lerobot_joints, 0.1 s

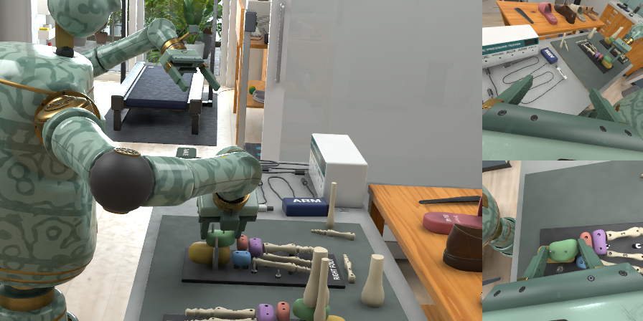R joints 120 86 -120 129 -85 65 -70, 376 -258 87, 7 58 -81, 99 -11 0, 58. L joints 51 79 -16 115 -82 80 -47, 461 284 279, 38 -73 -57, -86 -51 9, 110. Torso joints 272. Base. Camera -12 -1536 635, 30 91 -28, 95 -30 6
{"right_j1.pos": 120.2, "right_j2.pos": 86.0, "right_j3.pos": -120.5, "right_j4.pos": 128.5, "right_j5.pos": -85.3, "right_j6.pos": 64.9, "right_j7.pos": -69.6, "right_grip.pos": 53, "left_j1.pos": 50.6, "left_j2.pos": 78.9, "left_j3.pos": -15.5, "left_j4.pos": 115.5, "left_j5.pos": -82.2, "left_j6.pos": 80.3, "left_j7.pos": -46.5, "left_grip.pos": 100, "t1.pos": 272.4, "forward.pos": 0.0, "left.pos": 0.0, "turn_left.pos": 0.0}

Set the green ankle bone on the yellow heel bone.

{"right_j1.pos": 119.8, "right_j2.pos": 85.6, "right_j3.pos": -120.9, "right_j4.pos": 128.5, "right_j5.pos": -85.9, "right_j6.pos": 64.2, "right_j7.pos": -69.1, "right_grip.pos": 47, "left_j1.pos": 51.1, "left_j2.pos": 78.6, "left_j3.pos": -15.8, "left_j4.pos": 115.4, "left_j5.pos": -82.5, "left_j6.pos": 80.6, "left_j7.pos": -46.4, "left_grip.pos": 100, "t1.pos": 271.8, "forward.pos": 0.0, "left.pos": 0.0, "turn_left.pos": 0.0}
